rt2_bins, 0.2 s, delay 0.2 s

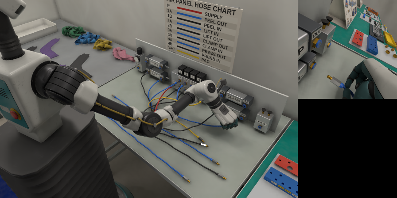R 462 -621 46, 18 -7 -98, -34 -94 0, 0, tips 17 35 107, 19 49 108, 7 45 62, -10 43 55, -22 42 51. Base. Camera -357 -724 854, 66 42 -63, 48 -87 -7

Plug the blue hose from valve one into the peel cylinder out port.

0 133 123 123 129 128 134 255 128 129 127 128 128 127 128 128 128 128 128 128 128 128 128 128 128 128
